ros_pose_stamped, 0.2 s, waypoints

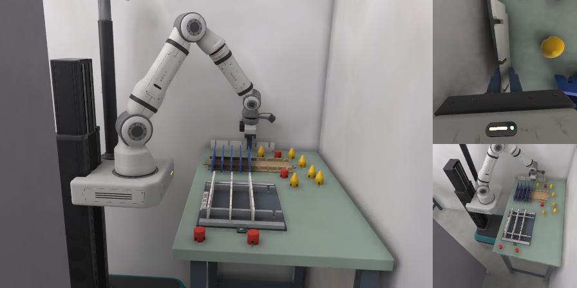R 477 293 30, 0 36 -93, 1 -93 -36, 15. Camera 423 -1237 458, -6 96 -27, 100 6 2
pose: {position: {x: 0.4772, y: 0.2930, z: 0.0297}, orientation: {x: -0.983, y: -0.003, z: -0.001, w: 0.183}}
gripper: {position: 0.0155}

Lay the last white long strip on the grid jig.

pose: {position: {x: 0.4773, y: 0.2930, z: 0.0297}, orientation: {x: -0.983, y: -0.003, z: -0.001, w: 0.183}}
gripper: {position: 0.0000}
